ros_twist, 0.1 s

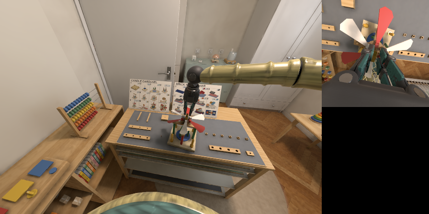R 678 6 269, -2 0 -100, -3 -100 0, 18. Base. Camera 134 24 701, 76 22 -61, 28 -96 0

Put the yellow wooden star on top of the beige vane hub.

twist: {linear: {x: -0.027, y: -0.067, z: 0.188}, angular: {x: 0.00, y: 0.00, z: 0.00}}
gripper: {position: 0.018}
cmd_vel: {linear: {x: 0.000, y: 0.000}, angular: {z: 0.00}}
